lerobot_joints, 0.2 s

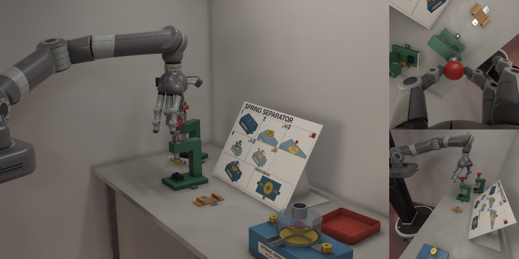R joints -29 76 -91 81 38 115 69, 675 -138 1057, 0 0 -100, -93 -36 0, 42, tips 0 -34 176, 30 95 176, 0 31 178, -30 95 176. Torso joints 817. Base. Camera -625 -1369 1528, 72 64 -27, 65 -76 -3
{"j1.pos": -29.3, "j2.pos": 75.6, "j3.pos": -91.5, "j4.pos": 81.0, "j5.pos": 37.8, "j6.pos": 114.9, "j7.pos": 68.6, "grip.pos": 28, "thumb_x.pos": 0.0, "thumb_y.pos": -34.3, "thumb_z.pos": 175.7, "index_x.pos": 30.3, "index_y.pos": 95.0, "index_z.pos": 175.6, "middle_x.pos": 0.0, "middle_y.pos": 31.0, "middle_z.pos": 178.3, "ring_x.pos": -30.3, "ring_y.pos": 95.1, "ring_z.pos": 176.3, "t1.pos": 816.8, "forward.pos": 0.0, "left.pos": 0.0, "turn_left.pos": 0.0}

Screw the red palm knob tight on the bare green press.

{"j1.pos": -29.0, "j2.pos": 80.3, "j3.pos": -96.9, "j4.pos": 81.1, "j5.pos": 39.4, "j6.pos": 121.9, "j7.pos": 89.1, "grip.pos": 18, "thumb_x.pos": 0.0, "thumb_y.pos": -26.9, "thumb_z.pos": 174.1, "index_x.pos": 30.3, "index_y.pos": 95.0, "index_z.pos": 175.5, "middle_x.pos": 0.0, "middle_y.pos": 18.5, "middle_z.pos": 174.4, "ring_x.pos": -30.3, "ring_y.pos": 95.5, "ring_z.pos": 176.3, "t1.pos": 816.4, "forward.pos": -0.1, "left.pos": 0.0, "turn_left.pos": 0.0}
